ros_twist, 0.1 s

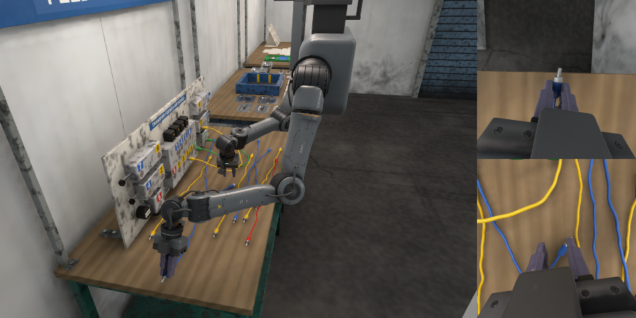R 373 28 74, 5 -37 -93, -99 -13 0, 33. L 424 624 68, 6 39 -92, 99 -15 0, 14. Base. Camera 37 1250 871, 20 -85 -49, -97 -22 -2

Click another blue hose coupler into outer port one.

right_twist: {linear: {x: 0.000, y: 0.000, z: 0.000}, angular: {x: 0.00, y: 0.00, z: 0.00}}
right_gripper: {position: 0.033}
left_twist: {linear: {x: 0.000, y: 0.000, z: 0.000}, angular: {x: 0.00, y: 0.00, z: 0.00}}
left_gripper: {position: 0.000}
cmd_vel: {linear: {x: 0.000, y: 0.000}, angular: {z: 0.00}}
